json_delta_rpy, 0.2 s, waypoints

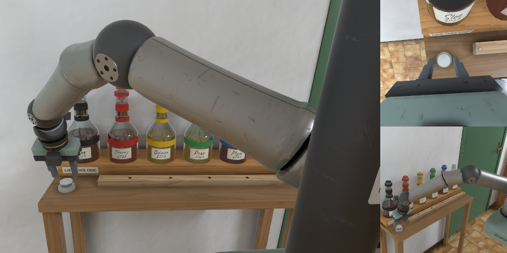R 543 518 796, 34 -1 -94, -2 -100 0, 46. Base. Camera -205 273 1228, 92 -14 -35, -13 -99 6

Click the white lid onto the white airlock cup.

{"arm": {"position": {"x": 0.0, "y": 0.0, "z": -12.0}, "rotation": {"roll": -0.1, "pitch": 0.0, "yaw": -0.3}}, "base": {"forward": 0.0, "left": -0.5, "turn_left": 0.0}}
